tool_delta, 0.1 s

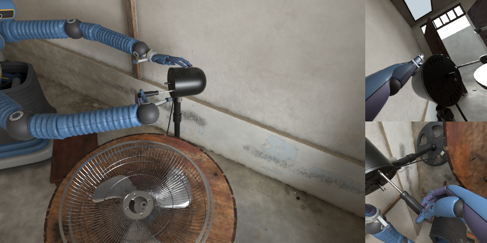R -149 770 884, -30 -4 95, -2 100 4, 20, tips 13 27 144, 24 63 143, 7 63 144, -10 45 136. L -16 801 1052, 50 66 -56, -73 67 14, 15, tips 62 -120 84, 30 -148 124, -14 -153 128, -21 -143 126. Camera 1616, 3 73 68, 100 -5 0

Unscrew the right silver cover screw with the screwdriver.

R503501499497500500485t503526497i496480492m499488494r500499500 L502514510493500498485t500499500i500519511m494514507r506512507
